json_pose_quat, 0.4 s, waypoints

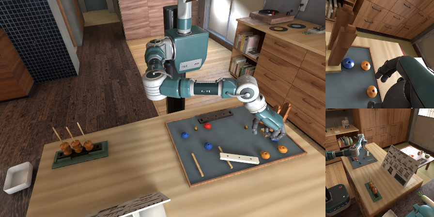R 639 86 905, 0 1 -100, 66 75 1, 46, tips 15 16 125, 24 77 126, 7 78 125, -10 41 66, -21 39 59. Base. Camera 980 -398 1444, -74 20 -64, 30 95 -6
{"arm": {"position": [0.639, 0.086, 0.905], "rotation": [0.002, -0.353, -0.936, -0.005], "gripper": 0.046, "thumb": [0.015, 0.016, 0.125], "index": [0.024, 0.077, 0.126], "middle": [0.007, 0.078, 0.125], "ring": [-0.010, 0.041, 0.066], "little": [-0.021, 0.039, 0.059]}, "base": [0.000, 0.000, 0.000]}

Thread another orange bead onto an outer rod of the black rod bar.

{"arm": {"position": [0.667, 0.170, 0.873], "rotation": [-0.004, -0.300, -0.954, -0.009], "thumb": [0.015, 0.017, 0.125], "middle": [0.007, 0.077, 0.126], "ring": [-0.010, 0.041, 0.065]}}
